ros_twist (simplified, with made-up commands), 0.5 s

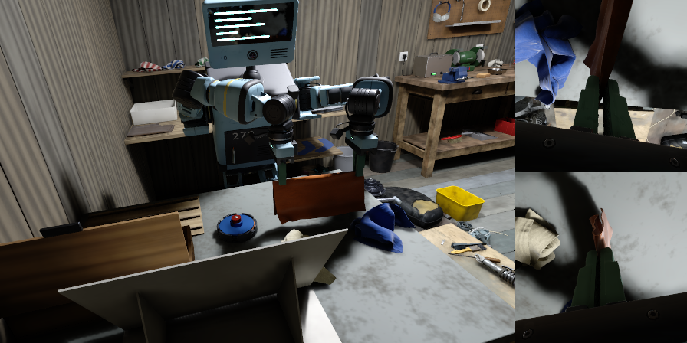R 591 -15 161, 0 0 -100, -100 6 0, 2. L 605 216 159, -1 0 -100, -100 8 1, 7. Base. Camera 1360 -221 558, -90 16 -42, 20 98 -7

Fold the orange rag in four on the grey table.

right_twist: {linear: {x: 0.017, y: -0.003, z: 0.051}, angular: {x: 0.00, y: 0.00, z: 0.00}}
right_gripper: {position: 0.000}
left_twist: {linear: {x: 0.018, y: -0.002, z: 0.051}, angular: {x: 0.00, y: -0.01, z: 0.00}}
left_gripper: {position: 0.004}
cmd_vel: {linear: {x: 0.000, y: 0.000}, angular: {z: 0.000}}
